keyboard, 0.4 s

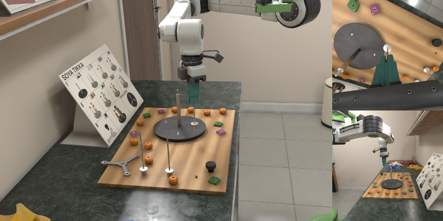R 60 497 1197, 0 100 0, 37 -1 -93, 3. Base. Camera 1494, -2 41 91, 100 6 0

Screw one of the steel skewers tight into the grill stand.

> d5 r1 w98 q6 x3
